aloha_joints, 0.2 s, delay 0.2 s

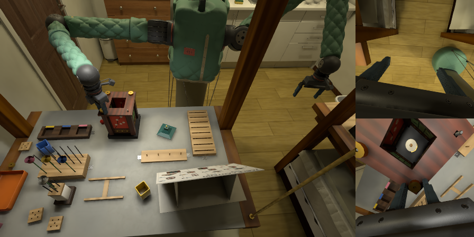R joints 120 81 -117 126 -85 89 -102, 570 -447 236, 0 0 -100, 55 84 0, 36. L joints 33 136 -63 135 107 -51 3, 289 658 205, 0 0 -100, 0 -100 0, 110. Torso joints 652. Base. Camera 1149 -37 937, -63 -3 -78, -10 99 3
[0.573, 2.370, -1.104, 2.357, 1.865, -0.894, 0.054, 1.00, 2.095, 1.408, -2.041, 2.206, -1.483, 1.556, -1.784, 0.33, 0.652, 0.000, 0.000, 0.000]

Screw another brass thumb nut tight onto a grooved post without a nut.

[0.573, 2.370, -1.104, 2.357, 1.865, -0.894, 0.054, 1.00, 2.094, 1.409, -2.041, 2.206, -1.483, 1.556, -1.776, 0.09, 0.652, 0.000, 0.000, 0.000]
